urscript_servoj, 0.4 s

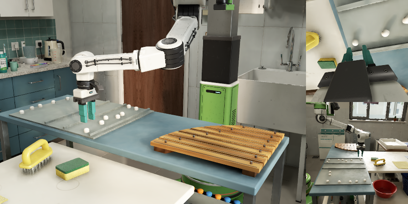R joints -23 71 93 84 -72 -85 27, 788 -205 67, -1 0 -100, -100 0 1, 33. Torso joints 503. Base. Camera 1677 675 470, -81 -52 -27, -54 84 0
servoj([-0.3935, 1.2413, 1.6294, 1.4718, -1.2523, -1.4879, 0.4735])
rq_move(165)
set_torso([0.503])
set_base([0.000, 0.000, 0.0000])

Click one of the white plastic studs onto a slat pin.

servoj([-0.3757, 1.2272, 1.6310, 1.4406, -1.2360, -1.4681, 0.4828])
set_base([0.000, 0.000, -0.0001])
